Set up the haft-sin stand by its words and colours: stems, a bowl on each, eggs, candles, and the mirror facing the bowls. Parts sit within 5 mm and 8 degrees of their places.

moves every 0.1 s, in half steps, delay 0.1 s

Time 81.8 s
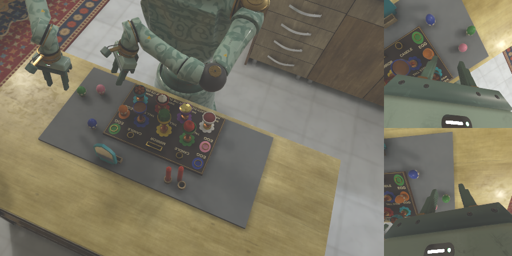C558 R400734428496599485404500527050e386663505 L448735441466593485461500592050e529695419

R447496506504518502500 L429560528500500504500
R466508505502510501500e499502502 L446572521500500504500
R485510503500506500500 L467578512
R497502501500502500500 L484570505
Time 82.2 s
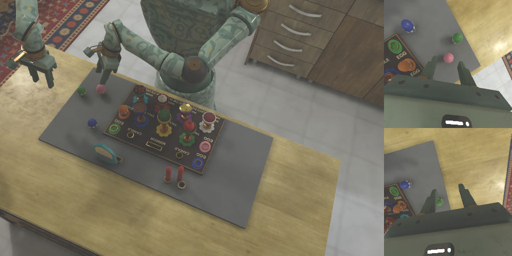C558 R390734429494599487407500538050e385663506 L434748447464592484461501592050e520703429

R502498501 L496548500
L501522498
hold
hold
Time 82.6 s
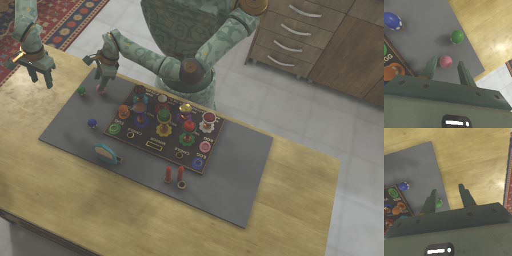C558 R389734429494599487408500538050e385663506 L432756448464592484461500592050e520707430

hold
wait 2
L502502501
hold
hold
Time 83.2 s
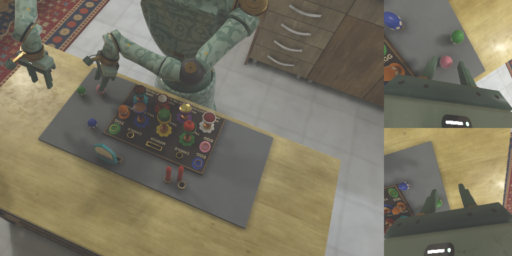C558 R389734429494599487408500538050e385663506 L433756447464592484461500592050e520707430

hold
L501510498
L501522498499502502500
L501534498
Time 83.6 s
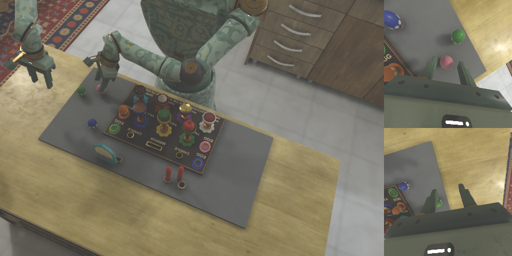C558 R389734429494599487408500538050e385663506 L433758447464592484461500592050e520707430

L500538500
L500536500
L500526500
L502514501
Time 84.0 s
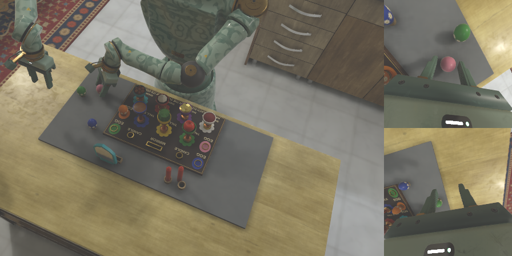C558 R389734429494599487408500538050e385663506 L432766447463591484461500592050e521712432

hold
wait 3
L499498502
hold
L499498502
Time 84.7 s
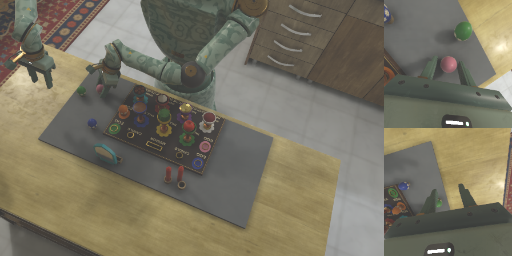C558 R389734429494599487408500538050e385663506 L432766447463591484461500592050e521712432

L500498500
hold
hold
L500498500498500499483
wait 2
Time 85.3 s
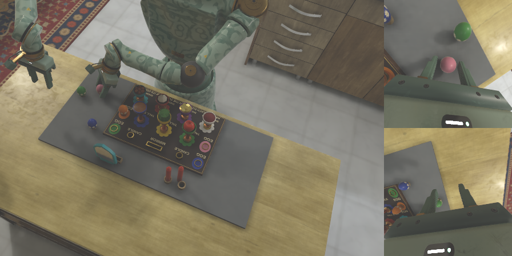C558 R389734429494599487408500538050e385663506 L432766447463591484462501592034e521712432

L502500501
L502490501
L502476501
L503450499
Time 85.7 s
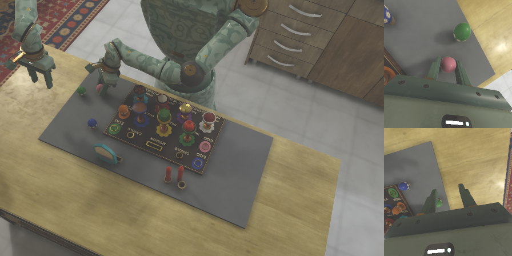C558 R389734429494599487408500538050e385663506 L432764447463591483461501592034e521711432

L505424498
L512410495
L521410491e511460474
L534414482
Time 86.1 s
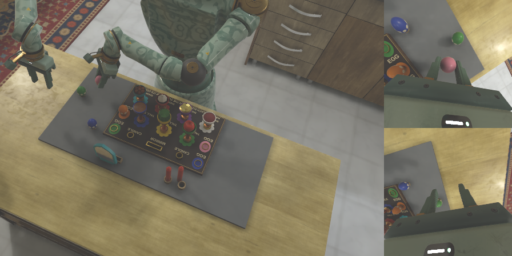C558 R389734429494599487408500538050e385663506 L434750446463591483462501592034e521705428

L550420474
L565434466
L580446458
L590458452
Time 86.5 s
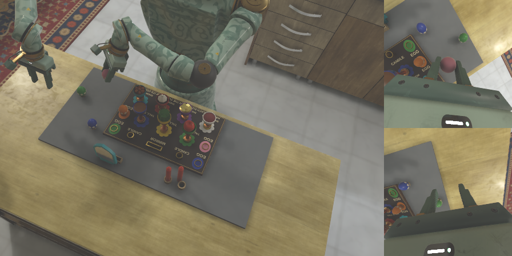C558 R389734429494599487408500538050e385663506 L447733439463591483462501592034e532695417

L597472449
L599480448
L599484448
L599486448
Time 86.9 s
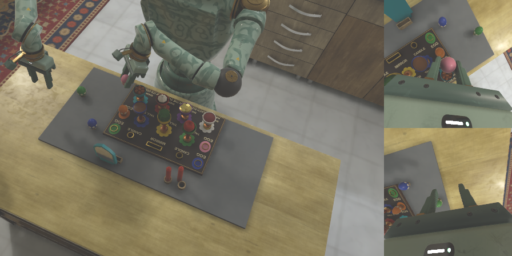C558 R389734429494599487408500538050e385663506 L465728430463591484461501592034e547693410

L598486450e607504486
L601486449
L599486448
L598484447
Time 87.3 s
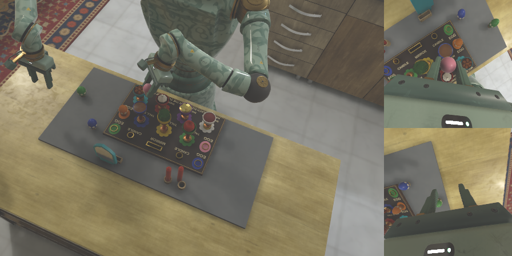C558 R390734429494599487408500538050e385663506 L488725417463591484461500592034e576692406

L599484448
L601486449
L599486448
L596488451
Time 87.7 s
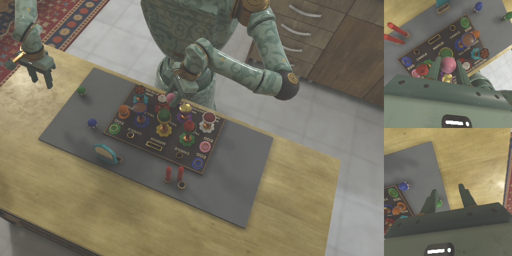C558 R390734429494599487408500538050e385663506 L508721406463591485462500592034e598691411

L593492451
L587504455498498499500
L580522458
L571538463
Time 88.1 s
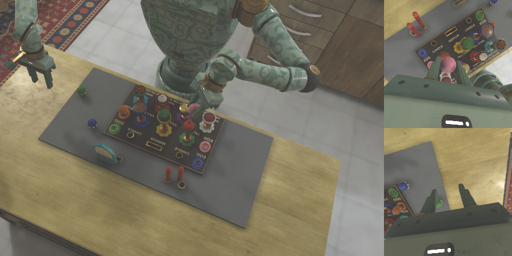C558 R390734429494599487408500538050e385663506 L526722396463591484461500592034e615691420

L559554470
L544570476
L533582484
L524592488
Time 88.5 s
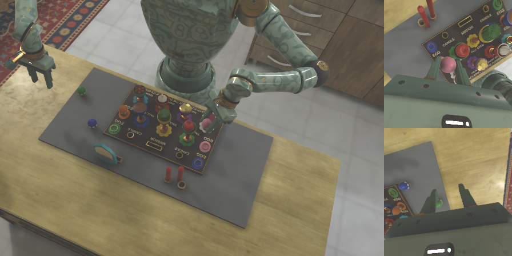C558 R390734429494599487408500538050e385663506 L536737391463591484461500592034e623695427

L517594493500500500500
L511586497
L504564500
L502542501
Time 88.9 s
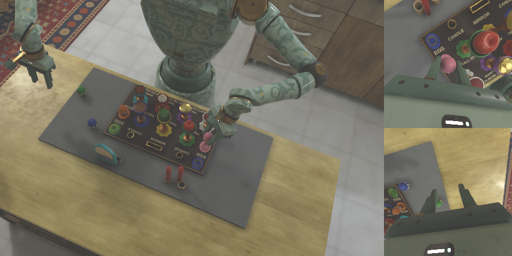C558 R390734429494599487408500538050e385663506 L538754389463592484461500592034e624701430

L500520500
L500506500
hold
hold
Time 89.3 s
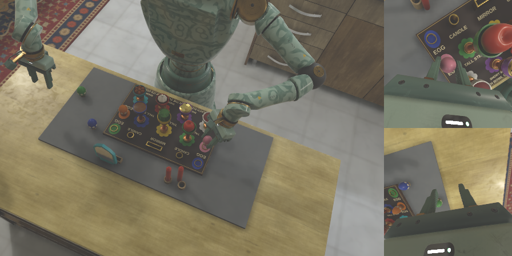C558 R390734429494599487408500538050e385663506 L538757389463591484461500592034e624702430

hold
L499506502
L497514501
L497518501
L500518500
L502516501
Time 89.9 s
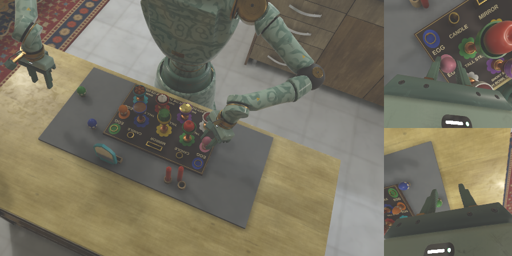C558 R390734429494599487408500538050e385663506 L538760389463591484461500592034e623703430

L501516503
L499510502
L500504500
hold
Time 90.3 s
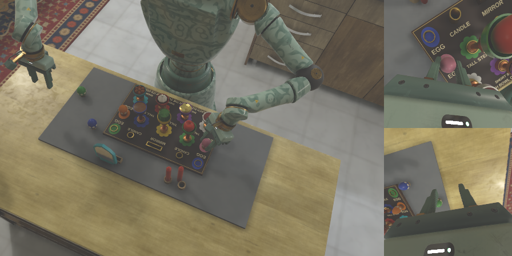C558 R390734429494599487408500538050e385663506 L538763389463591484461500592034e623704431

hold
L500500500500500500516
hold
hold
hold
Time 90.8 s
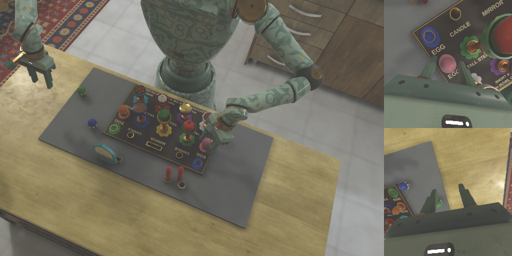C558 R390734429494599487408500538050e385663506 L538763389463591484461500592050e623704431

L501488503
L501466503
L500438500
L496410500
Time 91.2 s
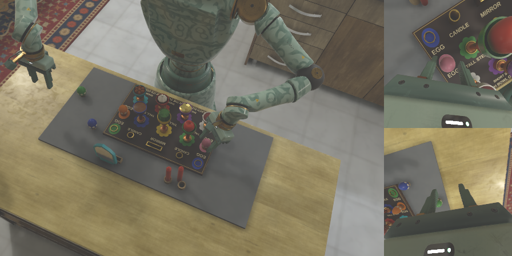C558 R390734429494599487408500538050e385663506 L538760390463591484461500592050e624703430

L488396501500498500500
L479394505499496502500
L465402507499496502500
L451416508499496502500
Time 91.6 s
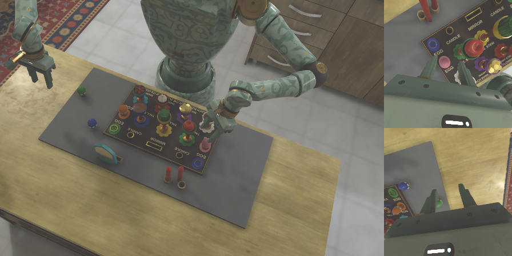C558 R390734429494599487408500538050e385663506 L535737390462591483459500591050e622696426

L435438509499494502500
L422460511498494504500
L409480514498494504500
L401498516498494504500
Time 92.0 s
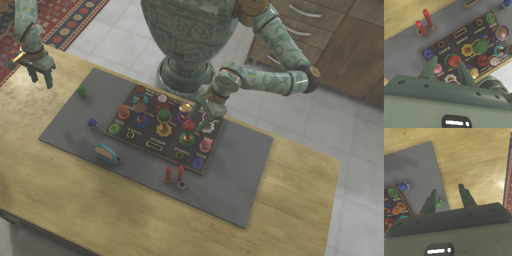C558 R390734429494599487408499538050e385663506 L520726392462590480455501590050e608695416

L397510516498494504500
L394516517500494504500
L394518517497494505500
L394520517497492505500
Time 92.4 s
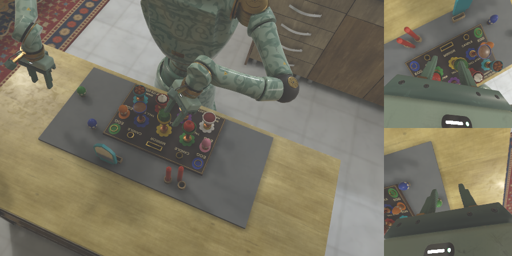C558 R390734429494599487408499538050e385663506 L499728396461589478452500587050e588699409

L392520516497492505500
L392520516498492504500
L394520517498492504500
L394520517497494505500
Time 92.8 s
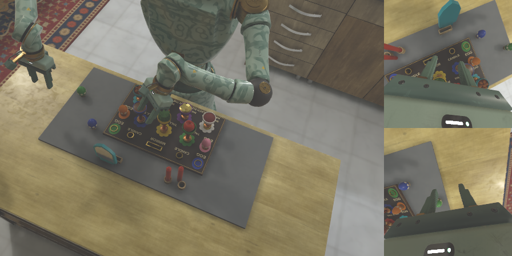C558 R389734429494599487408499538050e385663506 L479732399460588475447501585050e571701408

L392520516497494505500
L392522516497494505500
L392524516497494505500
L397528516498494504500
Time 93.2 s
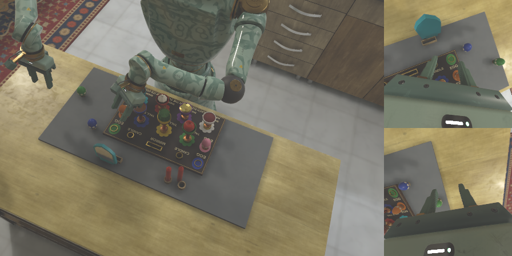C558 R390734429494599487408499538050e385663506 L456736402460587471443501582050e550703412

L404538515498494504500
L415554512498496504500
L435566509498496504500
L461570505
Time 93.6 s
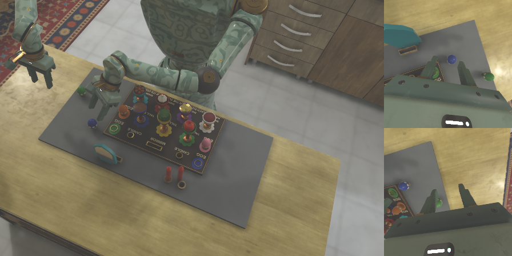C558 R389734429494599487408500538050e385663506 L434746406459586469440501580050e528706424

L483556502
L496534500499500502500
L500514500
hold
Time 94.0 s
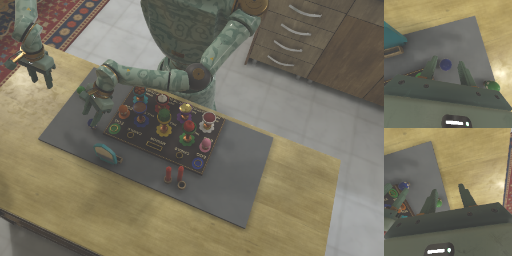C558 R389734429494599487408500538050e385663506 L430755406459585468439501579050e525708427

hold
hold
L503512499
L504524500498498499500
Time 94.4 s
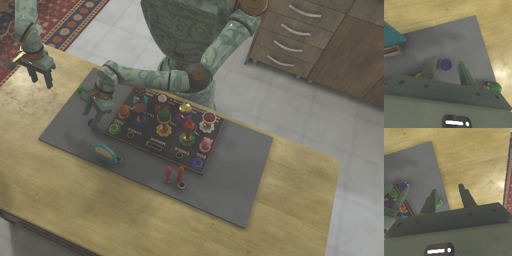C558 R389734429494599487408500538050e385663506 L430756406459585468439500579050e526709427

L504536502
L501540503
L502538501
L503526499
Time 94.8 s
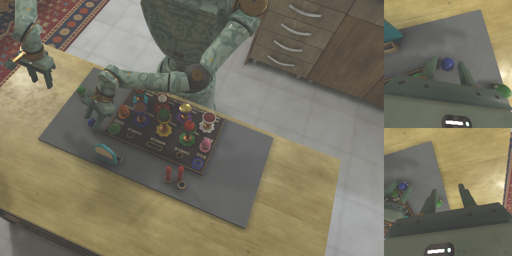C558 R389734429494599487408500538050e385663506 L430764406459585467438501579050e525712429

L502514501
hold
hold
hold
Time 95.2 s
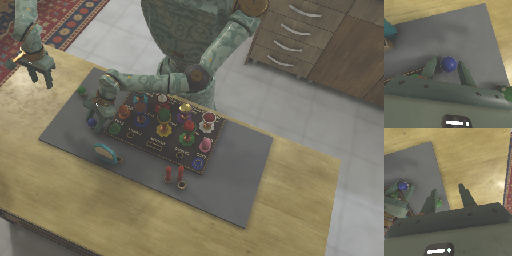C558 R389734429494599487408500538050e385663506 L430767406459585467438501579050e525713430

L502498501500500500482
hold
hold
hold
R505498503 L500490500
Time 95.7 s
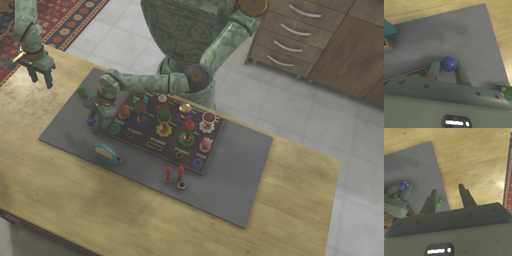C558 R389734429494599487408500538050e385663506 L431767406459585467438501579034e525713430

R515494510 L501474498
R531502518 L508450497
R546524529 L520430497500498500500
R558542535 L535424489
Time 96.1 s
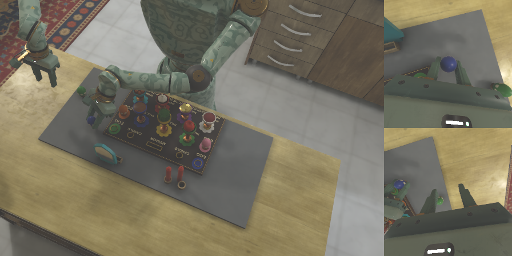C558 R395736432494599487408499538050e385664508 L432757406459585466438501578034e527710426

R563550540 L552430482500496500500
R566552541 L572442474500494500500
R566554541 L590456470500494500500
R558552535 L602468465500494500500
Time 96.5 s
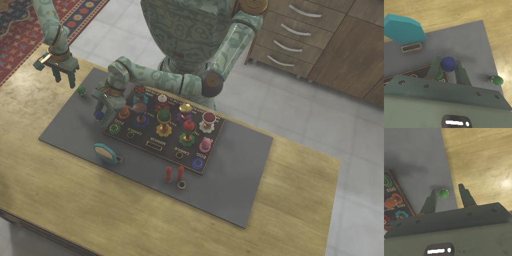C558 R409747440494599487408499538050e384668509 L446745401460585465435501576034e541708417

R543548525 L604480464500494500500
R526538516e497528496 L607486463501492498500
R510522507e497520501 L609488464501490498500
R501508503 L612488463501492498500
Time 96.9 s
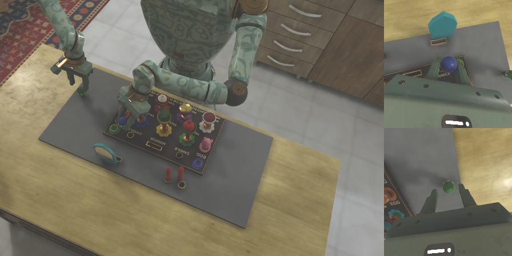C558 R415755444494599487408499538050e384673508 L468742393462585463431501572034e561707411

L612488463500492500500
L612488463500492500500
L609490464501492498500
L609490464501492498500
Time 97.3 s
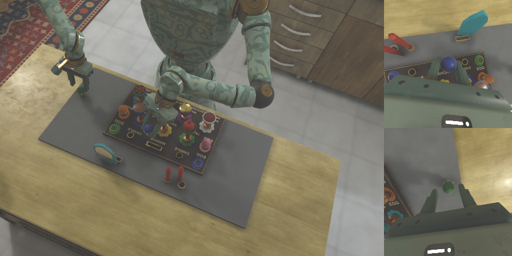C558 R415756444494599487408499538050e384673508 L491739385464585461427501569034e583705410

L609488464501490498500
L609492464500492500500
L609500464500492500500
L601514467501494498500
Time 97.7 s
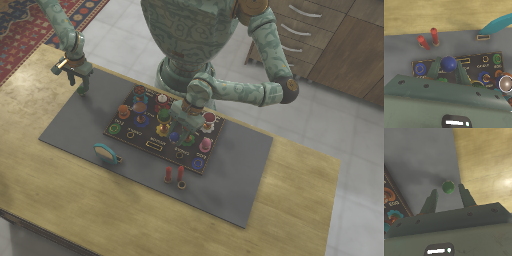C558 R415756444494599487408499538050e384673508 L514738377466585459423500564034e603702415

L590528470501494498500
L571548476500494500500
L551564484500496500500
L534568491500496500500
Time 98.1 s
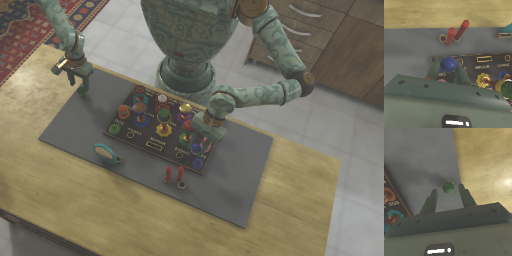C558 R415756444494599487408499538050e384673508 L528745372468585458421500561034e613701421

L518558496
L507540499
L500520500
L499506502
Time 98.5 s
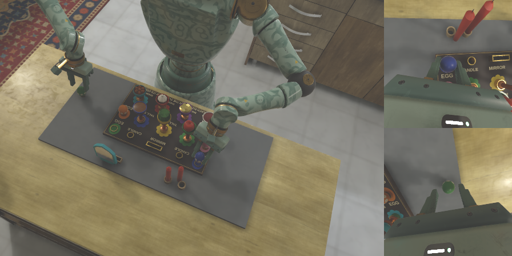C558 R415756444494599487408499538050e384673508 L531757371468585458420500560034e615705424

hold
hold
hold
R502510501498500499500 L500508500
R501524503 L500516500499500497500
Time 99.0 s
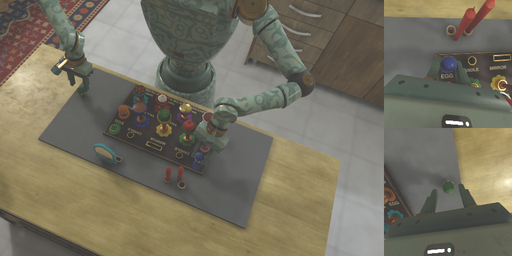C558 R415756444494599487408499538050e384673508 L531757371468585458420500560034e615706424

R501534503 L502520501
R499536502500498500500 L501518503
R500532500 L501518503
R501526503 L499518502
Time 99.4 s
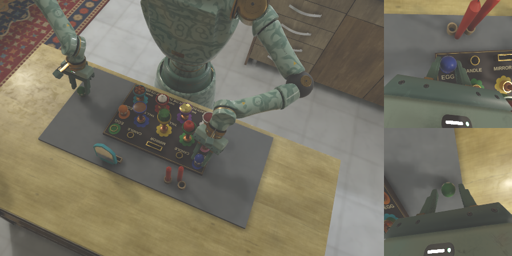C558 R415762444494599487407500538050e384676506 L531761371469585458420501560034e614707424

R502514501 L500512500
hold
R500498500
hold
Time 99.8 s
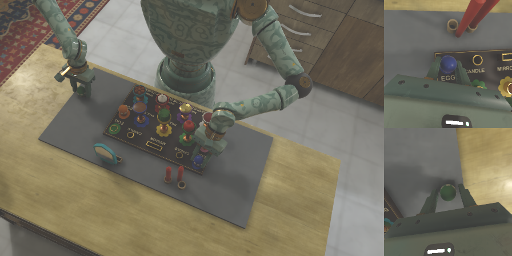C558 R415766444494599487407500538050e384678506 L531763371469585458420501560034e614708425

R500498500500500500482 L500498500500500500512
hold
hold
hold
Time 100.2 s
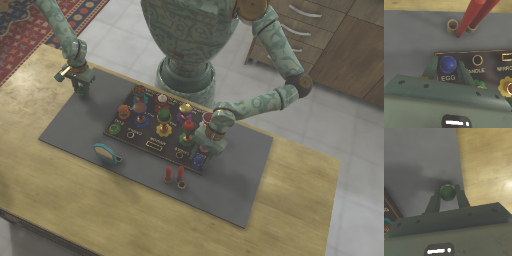C558 R415766444494599487407500538034e384678505 L531763371469585458420501560046e614708425

R502496501 L501496503
R503486499 L501488503
R506474492 L500474500
R525470474 L496458495503502499500
R546472454 L489446492505506498500
